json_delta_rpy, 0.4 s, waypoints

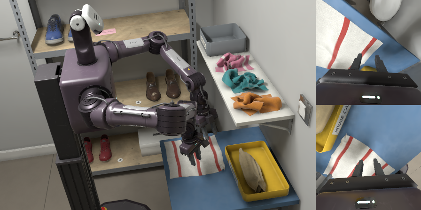R 443 -143 75, 14 1 -99, -75 -65 -11, 30. L 553 37 52, 21 -22 -95, 87 49 8, 40. Base. Camera 240 -1318 1207, 4 82 -57, 99 -12 -9

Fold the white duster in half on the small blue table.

{"right": {"position": {"x": -49.7, "y": 32.5, "z": -5.8}, "rotation": {"roll": -2.4, "pitch": 2.3, "yaw": 21.1}}, "left": {"position": {"x": 5.8, "y": -31.5, "z": -2.4}, "rotation": {"roll": 0.3, "pitch": 1.8, "yaw": 25.0}}, "base": {"forward": 0.0, "left": -0.1, "turn_left": 0.0}}
